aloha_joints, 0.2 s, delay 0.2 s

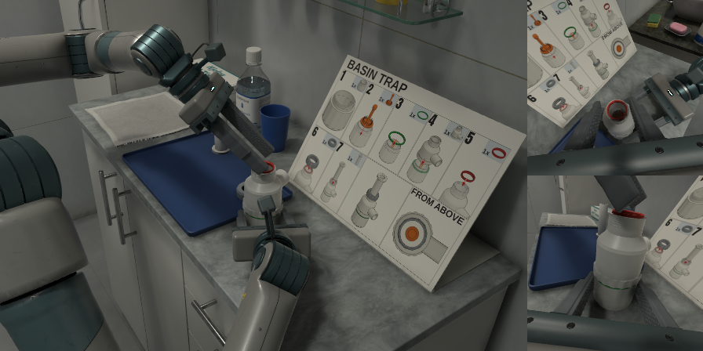R joints -10 38 13 130 -102 55 -31, 519 -269 29, 67 67 -33, 71 -71 0, 71. L joints 80 1 -75 110 -126 75 45, 519 -267 162, 33 -62 -71, -88 -47 0, 51. Torso joints 647. Base. Camera -131 -787 660, 66 52 -54, 63 -77 2
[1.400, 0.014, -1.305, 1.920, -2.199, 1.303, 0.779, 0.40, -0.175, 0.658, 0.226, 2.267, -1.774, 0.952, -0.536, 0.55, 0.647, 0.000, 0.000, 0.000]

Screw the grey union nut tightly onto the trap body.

[1.514, 0.000, -1.262, 1.751, -1.924, 1.459, 0.711, 0.57, -0.176, 0.657, 0.226, 2.266, -1.773, 0.951, -0.539, 0.48, 0.647, 0.000, 0.000, 0.000]
